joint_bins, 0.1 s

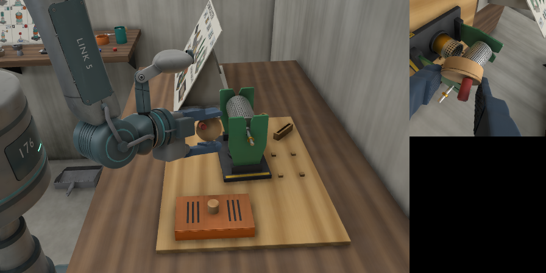R joints 29 53 118 -77 -73 84, 592 -52 1016, 69 68 -26, 0 36 93, 52. Torso joints 307. Base. Camera 569 -651 1362, 1 84 -55, 100 -3 -4

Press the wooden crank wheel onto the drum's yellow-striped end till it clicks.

132 132 119 125 125 145 113 128 128 128 128
